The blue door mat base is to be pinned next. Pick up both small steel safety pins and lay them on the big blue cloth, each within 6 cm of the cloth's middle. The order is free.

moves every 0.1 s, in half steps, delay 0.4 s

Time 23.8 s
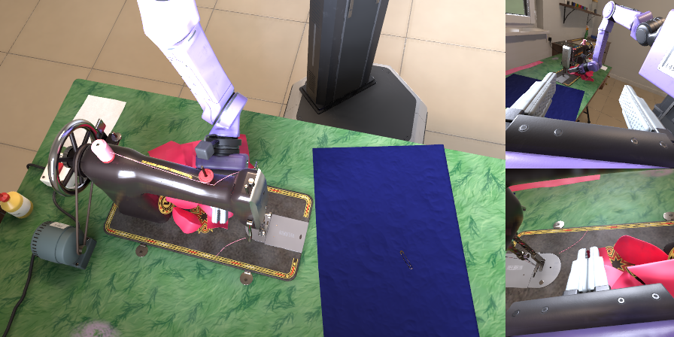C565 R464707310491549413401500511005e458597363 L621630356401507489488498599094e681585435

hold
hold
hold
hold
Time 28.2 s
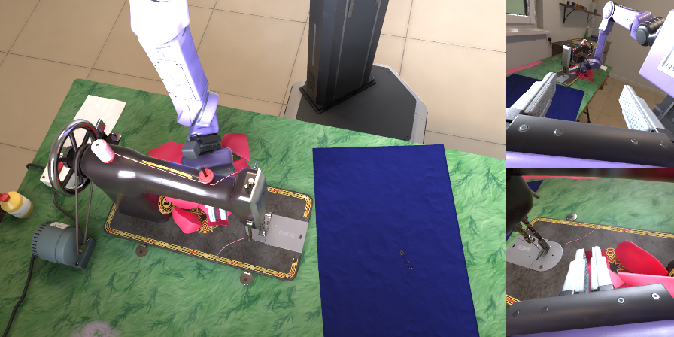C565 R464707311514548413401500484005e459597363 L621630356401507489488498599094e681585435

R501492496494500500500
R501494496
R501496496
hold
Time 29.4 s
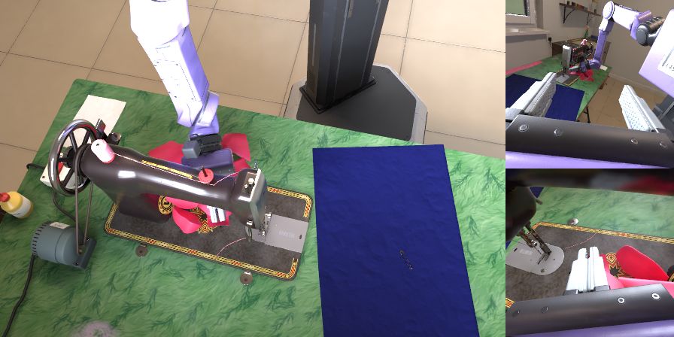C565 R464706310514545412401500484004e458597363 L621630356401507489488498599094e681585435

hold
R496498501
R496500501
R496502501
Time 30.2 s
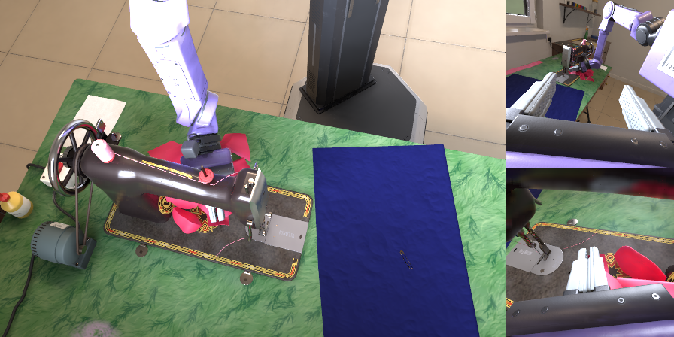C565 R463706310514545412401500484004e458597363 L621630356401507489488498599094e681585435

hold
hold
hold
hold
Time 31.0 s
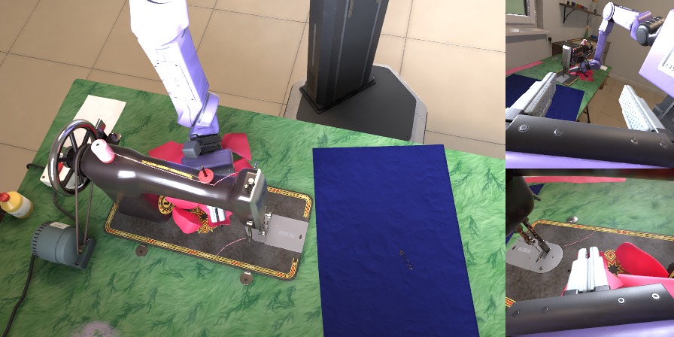C565 R464707311514545412401500484004e458598363 L621630356401507489488498599094e681585435

R500502500
hold
hold
hold
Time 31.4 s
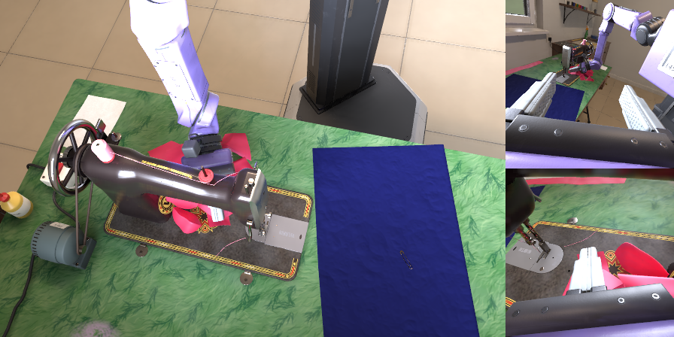C565 R464707311515544411401500484000e458599363 L621630356401507489488498599094e681585435

R500494500
R499488498500500500500
R501480496498500499500
R500480494496500499500
R502480493
R502480491496500499500
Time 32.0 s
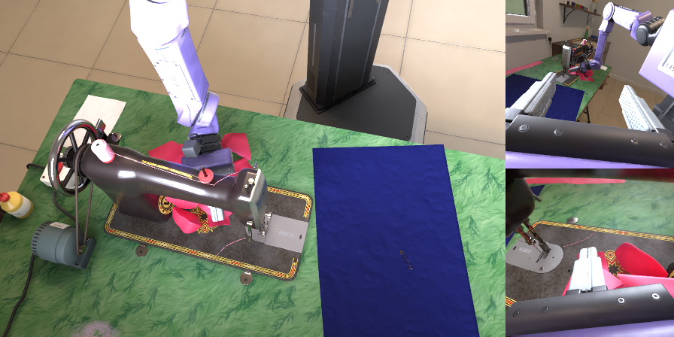C565 R463706311515545412401500484000e458598363 L621630356401507489488498599094e681585435

R501482489496500499500
R501482487496500499500
R502484485496500499500
R503484487496500499500
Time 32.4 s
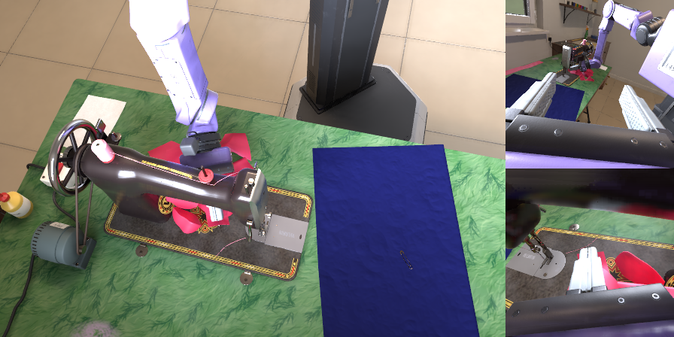C565 R464703310515543411401500484000e459596363 L621630356401507489488498599094e681585435

hold
hold
R500500500
hold
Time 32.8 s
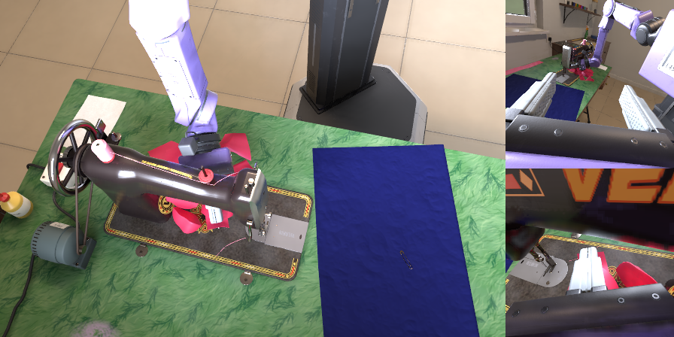C565 R464700307515540410401500484000e460594362 L621630356401507489488498599094e681585435

hold
R501496502494500500500
R501490502487500499500
R499486504483500498500
R499484504481500497500
R500484506478500495500e489524507
R499484504478500495500e494526502
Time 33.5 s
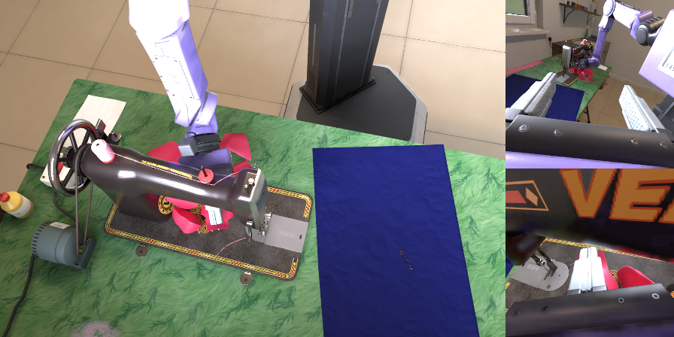C565 R464699307515539409401500484000e460594362 L621630356401507489488498599094e681585435

R499484504479500497500e493524504
R499484504479500497500
R500484506479500497500
R500484508478500495500
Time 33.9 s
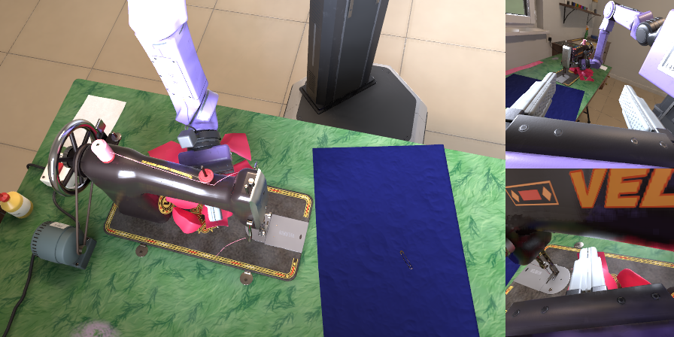C565 R464696307516528405401500484000e458597364 L621630356401507489488498599094e681585435

R500486506481500497500
R500488506485500498500
hold
R501496502496500499500
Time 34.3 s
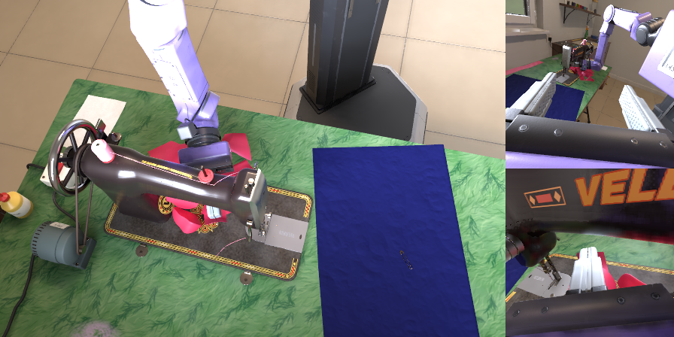C565 R464693308516514402401500484000e456601365 L621630356401507489488498599094e681585435

hold
hold
R495504503504498501500e508494490
R492508508509498502500e508490490
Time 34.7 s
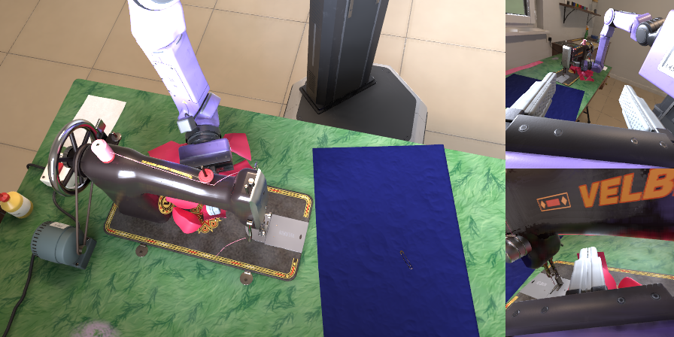C565 R464691309516505401401500484000e455604367 L621630356401507489488498599094e681585435

R488510516515498502500
R488512518516498504500
R486512518517496504500
R488514518517496504500
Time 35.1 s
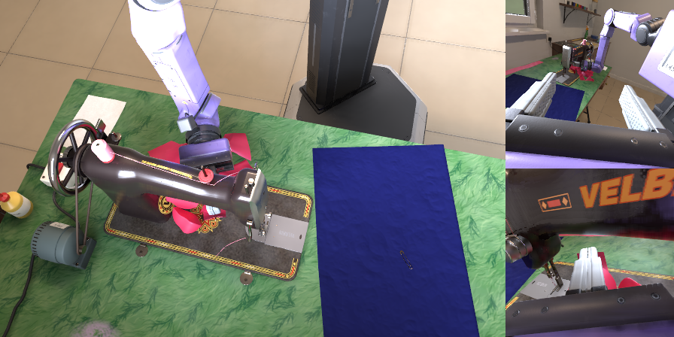C565 R464691309517504401401500483000e455605366 L621630356401507489488498599094e681585435

R489514515517498504500
R493516512517498504500
R498516507515498502500
R501516504515498502500
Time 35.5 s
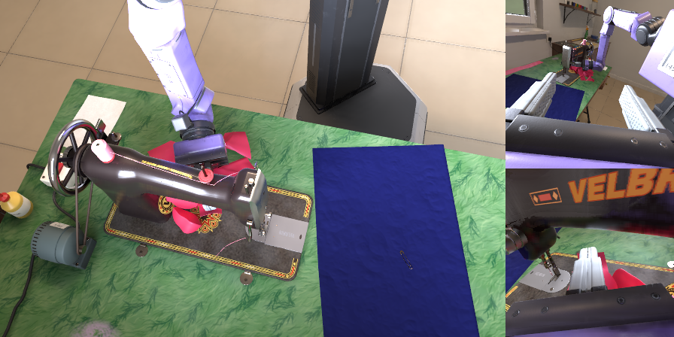C565 R461693312518514403402500482000e456602364 L621630356401507489488498599094e681585435

R506518498515500502500
R507518496515500502500
R509520496515500502500
R509520494513500503500
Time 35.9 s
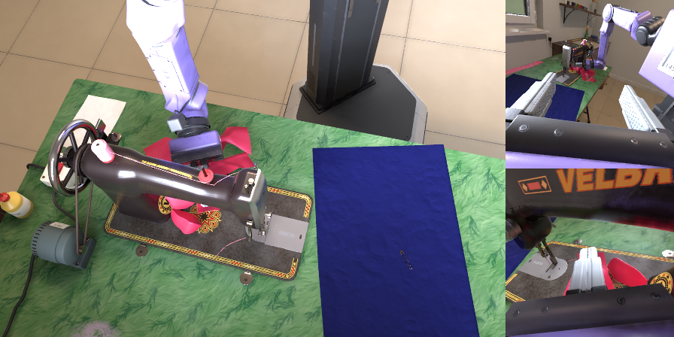C565 R460696315519525405402500480000e458599363 L621630356401507489488498599094e681585435

R509520494513500503500
R509518494513500503500
R509520494513500503500
R509520494513500503500
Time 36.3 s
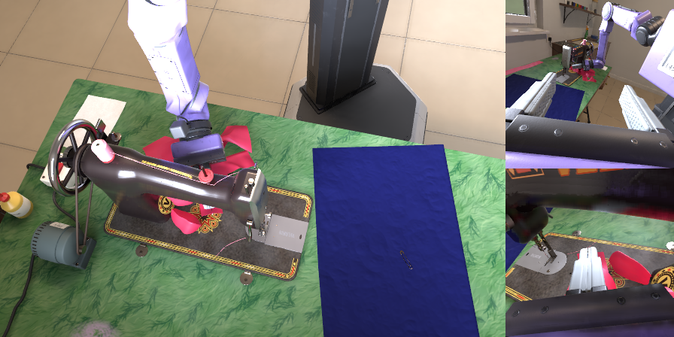C565 R461699314519533408402500480000e459597361 L621630356401507489488498599094e681585435

R509520494511500503500
R507518494
R503512497504500501500
hold
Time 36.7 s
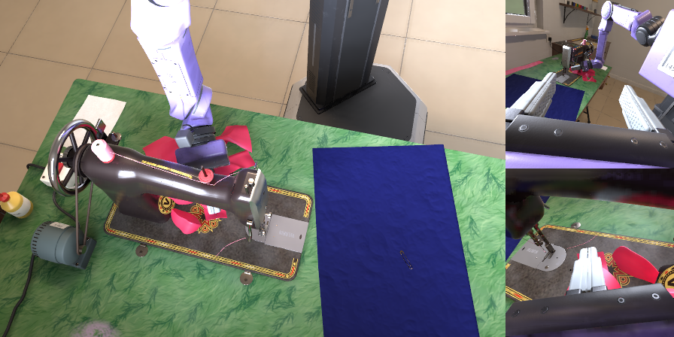C565 R463703313518541411402500480000e461597360 L621630356401507489488498599094e681585435

R500500500
hold
hold
R500500500500500500507
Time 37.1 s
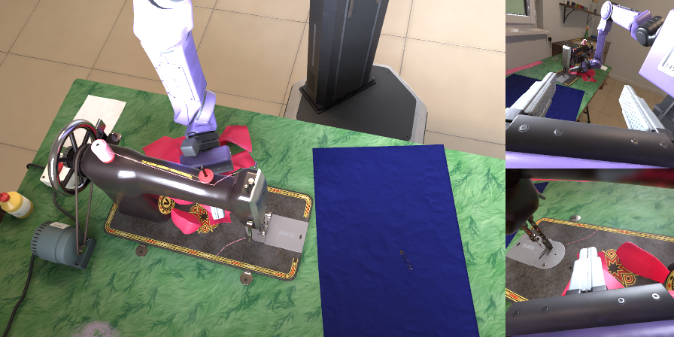C565 R464706312518546413402500480000e461597360 L621630356401507489488498599094e681585435

hold
R499500498
R501498496
R502498493
R502498493
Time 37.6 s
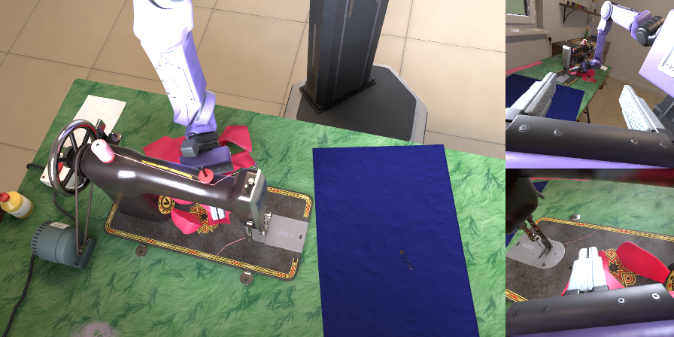C565 R464706312518546413402500480004e461597360 L621630356401507489488498599094e681585435

R502500493
R501502496
R499506498
R500506500
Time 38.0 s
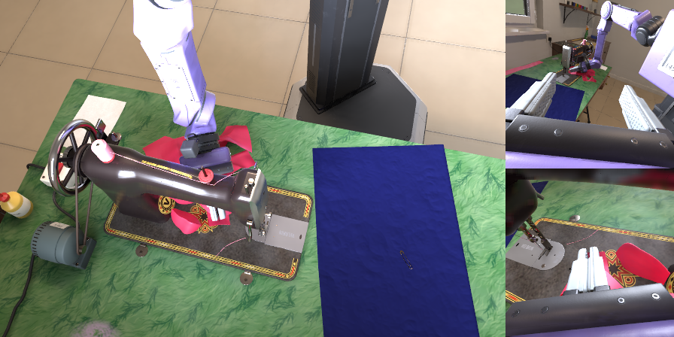C565 R464706311518546413402500480004e461597360 L621630356401507489488498599094e681585435

R500506500500500500497
hold
R500502500500500500506
hold
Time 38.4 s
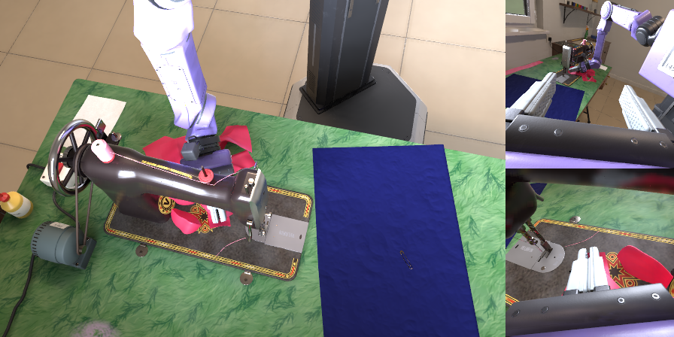C565 R464707310518546413402500480004e461598360 L621630356401507489488498599094e681585435

hold
R498502501
hold
hold
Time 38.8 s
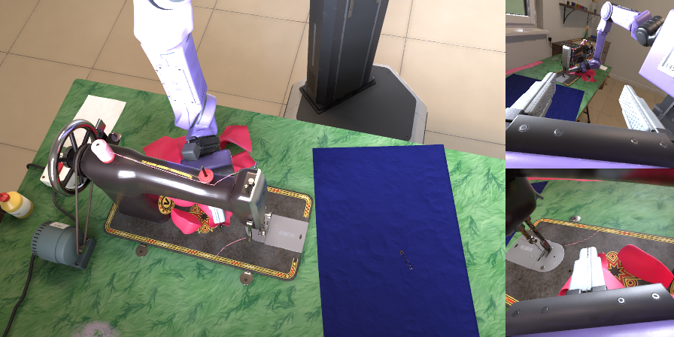C565 R464707310518546413402500480001e461598360 L621630356401507489488498599094e681585435

hold
hold
R499494498500500500500
R498486494498500499500
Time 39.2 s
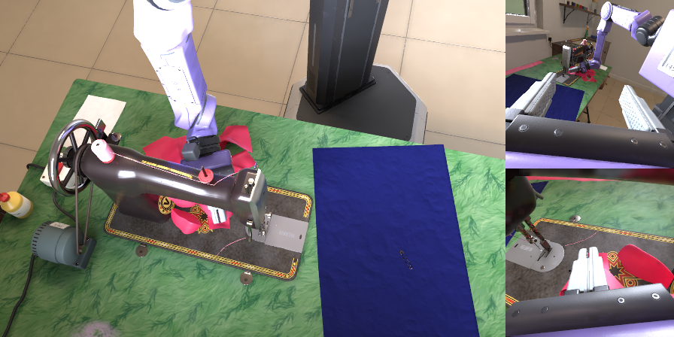C565 R464707310518546413402500480003e461598360 L621630356401507489488498599094e681585435

R497480488496500499500
R494482485494500500500
hold
hold
hold
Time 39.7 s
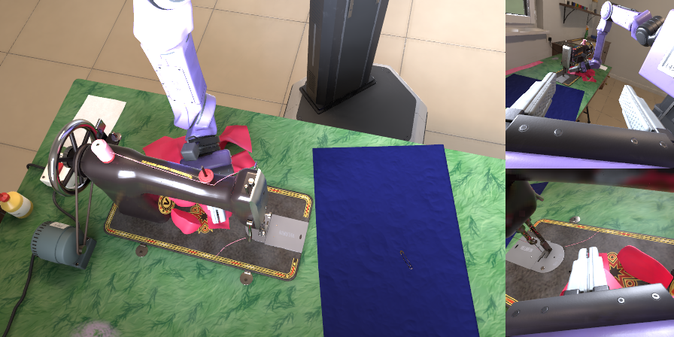C565 R464706310518546413402500480003e461597360 L621630356401507489488498599094e681585435

R501500502502502499530
R499502504504504501500
R500502506506506500500
R498504507506506500500
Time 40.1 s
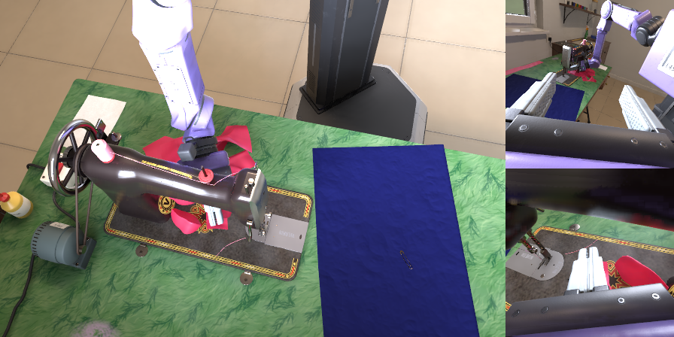C565 R463704308518543412402500480003e461597360 L621630356401507489488498599094e681585435

R500506506506506500500
R498508507504504501500
R500510506504504501500
R500512506
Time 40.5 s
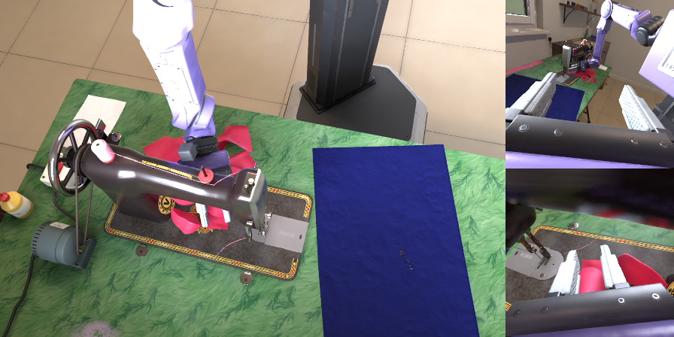C565 R463704308516545412402500482033e462596359 L621630356401507489488498599094e681585435

R500512506500500500500
R500510508500496500500
R499504511500494500500
R499502513500494500500
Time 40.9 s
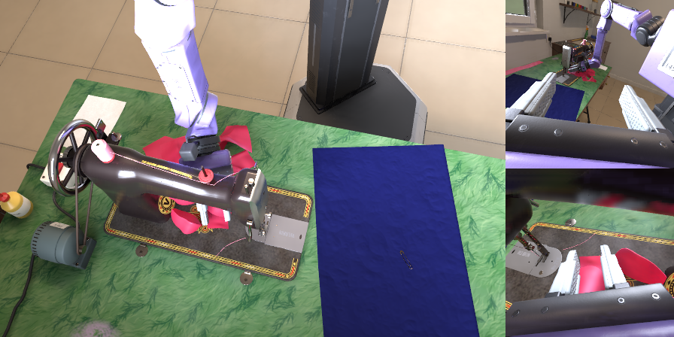C565 R463706310514548413401500485033e462596359 L621630356401507489488498599094e681585435

R501502512500494500500
R501502510500494500500
R501502512502494499500
R499502511
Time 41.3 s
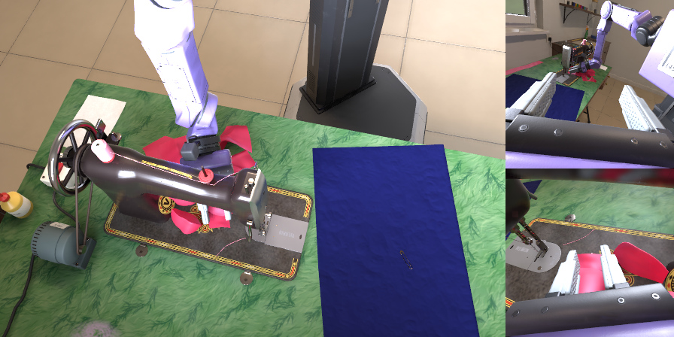C565 R463707311515548414401500483033e461597360 L621630356401507489488498599094e681585435

R500502508502496499500
hold
hold
hold
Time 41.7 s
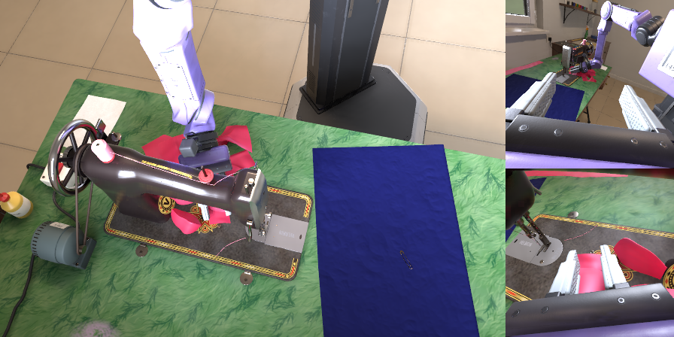C565 R463707313518548414402500480033e461597360 L621630356401507489488498599094e681585435

R500492500500502500500
R499482498
R501476487496506501500
R501480479494508500500
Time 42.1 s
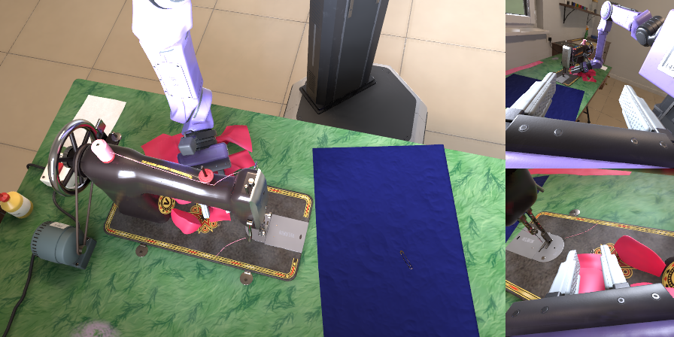C565 R463707314520548415402500478033e461597360 L621630356401507489488498599094e681585435

R502490475494510500500
R500498475496508499500
R500502484498506499500
hold
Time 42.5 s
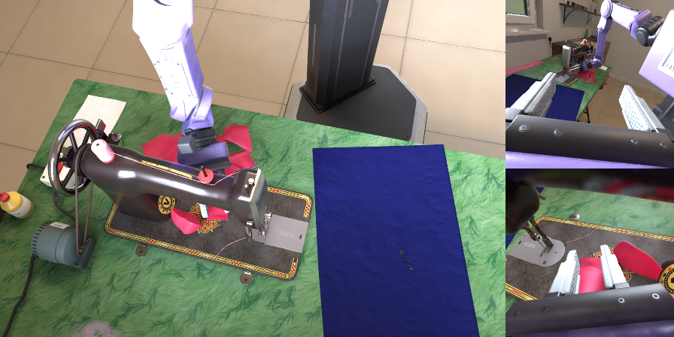C565 R463704313517547414402500480033e462595359 L621630356401507489488498599094e681585435

hold
hold
hold
R501506498500500500480
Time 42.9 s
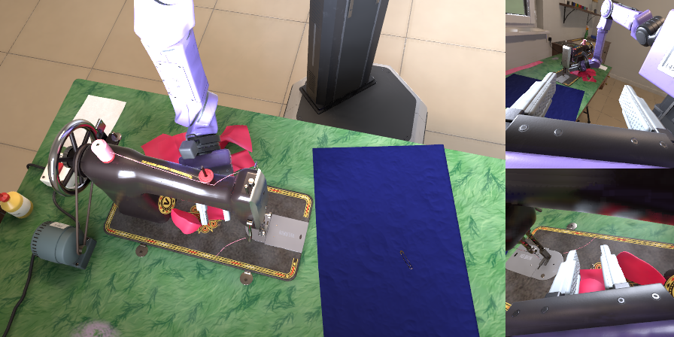C565 R463704309514545412401500485033e462595359 L621630356401507489488498599094e681585435

R501510496
R500514494
R499514496
R499514498
R501512502
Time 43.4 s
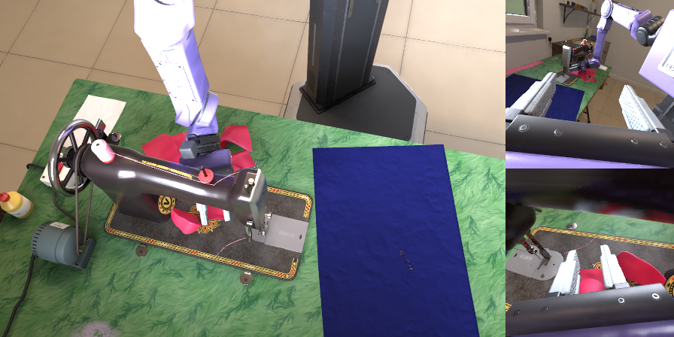C565 R463704309513545412401500485024e462596359 L621630356401507489488498599094e681585435

hold
R500502500
hold
R500502500500500500500
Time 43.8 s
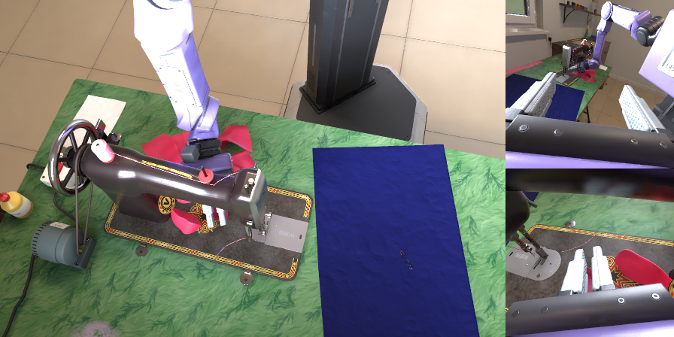C565 R463707308513545412401500485013e460598360 L621630356401507489488498599094e681585435

hold
R500502500500500500495
hold
R500502500500500500497
hold
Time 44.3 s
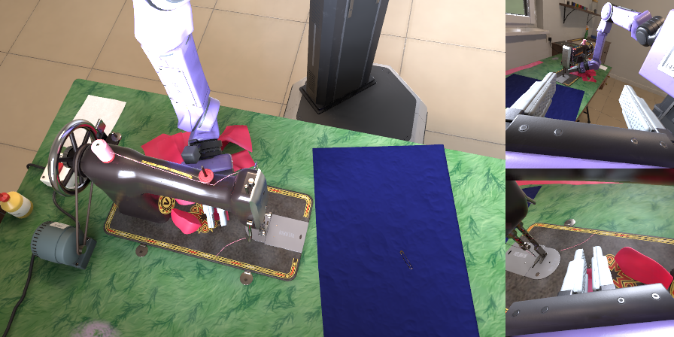C565 R463707308513545412401500485013e460599361 L621630356401507489488498599094e681585435

hold
hold
R499498498500500500500
R499496496498500499500
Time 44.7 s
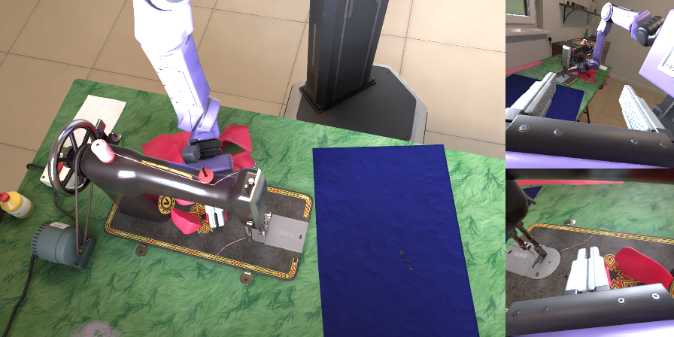C565 R463707308513544411401500485005e460599361 L621630356401507489488498599094e681585435

R501494496496500499500
R501492496494500500500
R503490495492500500500
R504490493491498498500
R504492493491498498500
R504490491489498499500
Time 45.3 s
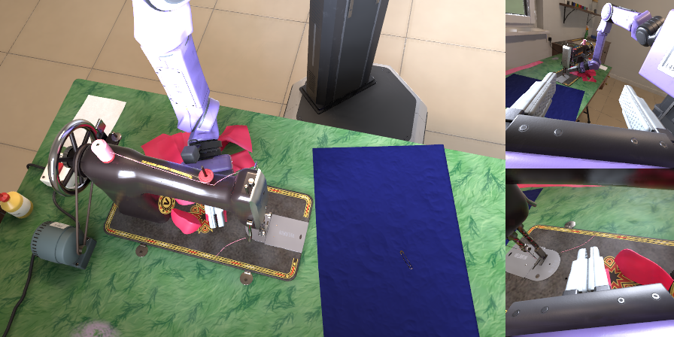C565 R463707308514543411401500485005e460599361 L621630356401507489488498599094e681585435

R504490491489498499500
R506488490487498497500
R506486490487496497500
R505482488485496498500
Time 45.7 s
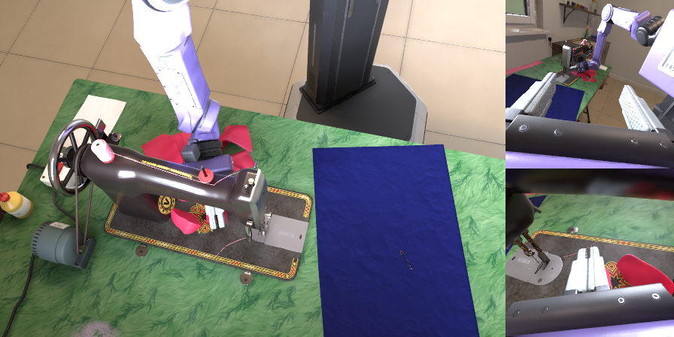C565 R464705306515538409401500484005e459600362 L621630356401507489488498599094e681585435

R505480488485496498500
R505480488485498498500
R506482490487498497507
R504486493489498499500
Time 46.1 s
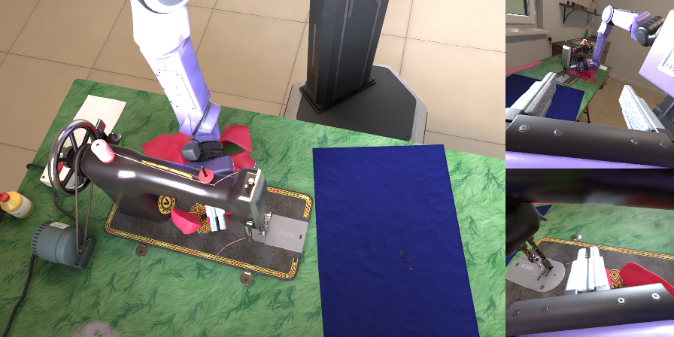C565 R465703305517530406402500482005e458602363 L621630356401507489488498599094e681585435

hold
hold
R501504502504504501495
R499508502508508500500
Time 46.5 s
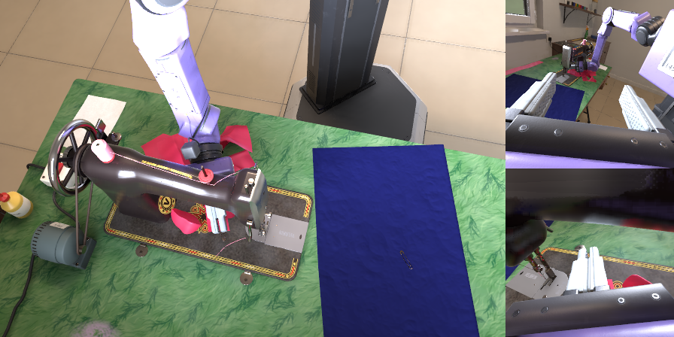C565 R466699302519522404402500481004e457604364 L621630356401507489488498599094e681585435

R499510502511512501500
R497510503513514501500
R497512503513514503500
R497514503515514500500
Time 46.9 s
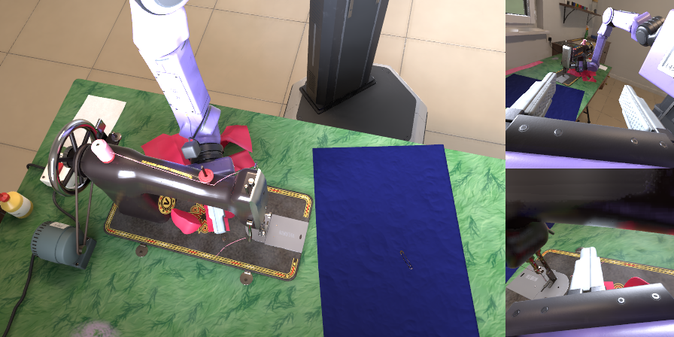C565 R466699302518522404402500482000e456604364 L621630356401507489488498599094e681585435

R497514503515514500500
R497514505515514500500
R497516505513510501500
R499520504511506501500
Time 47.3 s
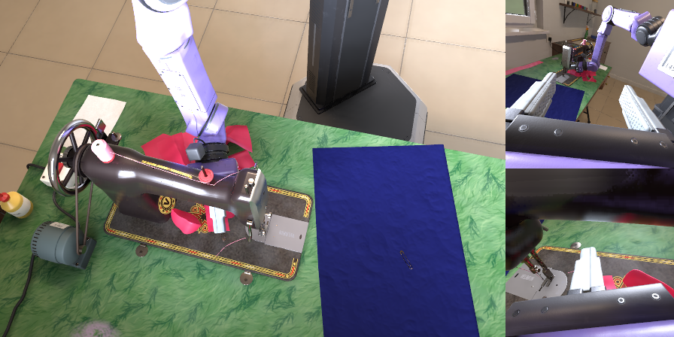C565 R465701303510529405401500490000e457602363 L621630356401507489488498599094e681585435

R499522502508504500500
R500518500506502500500
R500512500
hold
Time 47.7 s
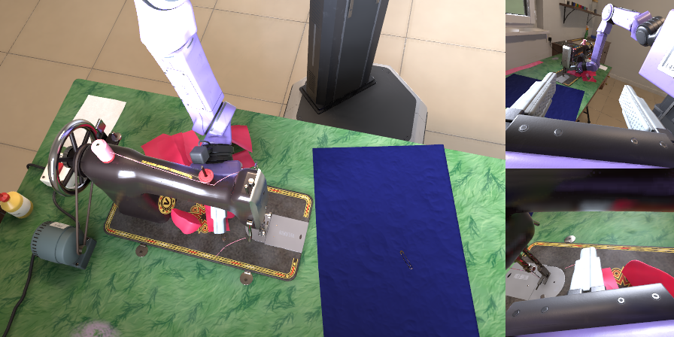C565 R465704304502537407400500498000e458600362 L621630356401507489488498599094e681585435

hold
hold
hold
R500502506502500499500
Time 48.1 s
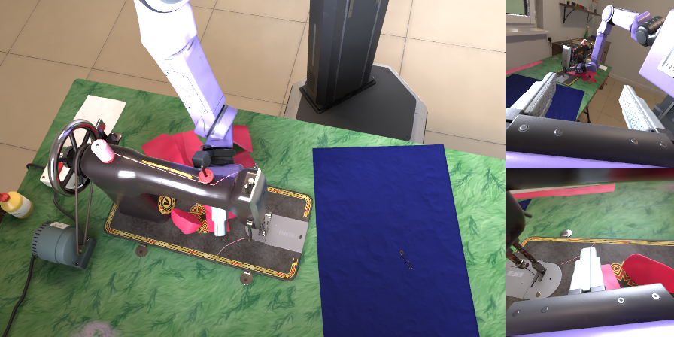C565 R465707303501540408400500499000e458602362 L621630356401507489488498599094e681585435

R499502513
R501502518504498499500
R501502520504498501500
R499502521506498500500
R499502519
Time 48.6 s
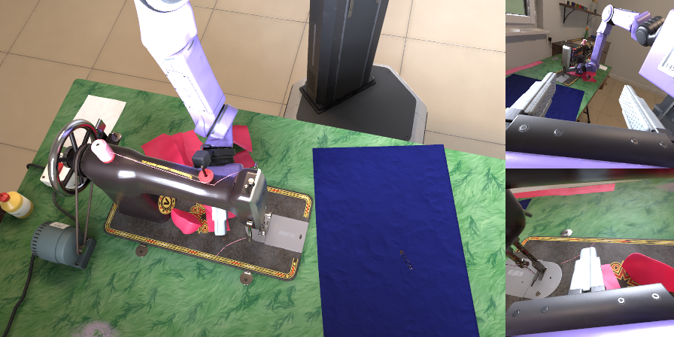C565 R465707304501540409400500499000e458602362 L621630356401507489488498599094e681585435

R501502518504498499500
R500502516504498499500
R499502513
hold
